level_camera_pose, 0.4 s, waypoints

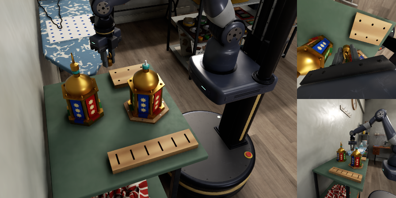R -148 538 780, 0 100 0, 62 0 79, 25. Base. Camera 683, 0 68 73, 100 0 0
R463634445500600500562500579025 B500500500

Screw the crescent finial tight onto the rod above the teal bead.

R487614427500600500560500580000
